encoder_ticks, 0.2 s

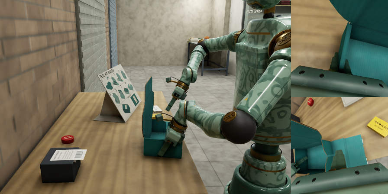R joints 82 64 -114 127 38 -49 113, 430 -215 103, 52 30 -80, -3 -93 -36, 0. L joints 51 32 -80 106 49 -90 97, 465 113 26, 46 -4 -89, -9 -100 -1, 9. Torso joints 350. Base. Camera 476 1043 525, 6 -96 -27, -100 -6 0
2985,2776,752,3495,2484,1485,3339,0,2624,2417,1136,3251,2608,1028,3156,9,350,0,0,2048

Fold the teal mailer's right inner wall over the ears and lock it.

3064,2845,660,3434,2629,1712,3096,0,2623,2420,1136,3253,2606,1035,3154,0,350,0,0,2048
